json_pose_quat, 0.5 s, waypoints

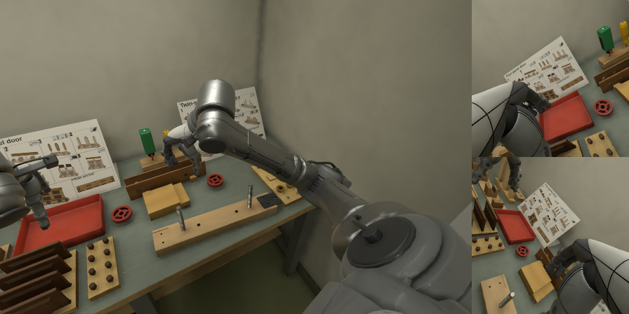R 576 -239 1116, 0 0 -100, 94 34 0, 65, tips 12 10 134, 26 91 135, 7 92 135, -11 44 71. L 671 73 1105, 0 0 -100, -100 0 0, 104, tips 9 10 133, 25 -112 135, 7 -113 135, -11 -113 131. Base. Head -39 38. Camera 124 -55 1522, 61 -49 -62, -63 -78 0
{"right": {"position": [0.576, -0.239, 1.116], "rotation": [0.001, -0.574, -0.819, 0.001], "gripper": 0.065, "thumb": [0.012, 0.010, 0.134], "index": [0.026, 0.091, 0.135], "middle": [0.007, 0.092, 0.135], "ring": [-0.011, 0.044, 0.071]}, "left": {"position": [0.671, 0.073, 1.105], "rotation": [0.000, 0.707, -0.707, -0.001], "gripper": 0.104, "thumb": [0.009, 0.010, 0.133], "index": [0.025, -0.112, 0.135], "middle": [0.007, -0.113, 0.135], "ring": [-0.011, -0.113, 0.131]}, "base": [0.000, 0.000, 0.000], "head": [-0.677, 0.667]}

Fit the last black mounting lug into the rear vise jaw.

{"right": {"position": [0.578, -0.428, 1.070], "rotation": [0.002, -0.650, -0.760, -0.002]}, "left": {"position": [0.670, 0.072, 1.105]}, "head": [-0.676, 0.667]}
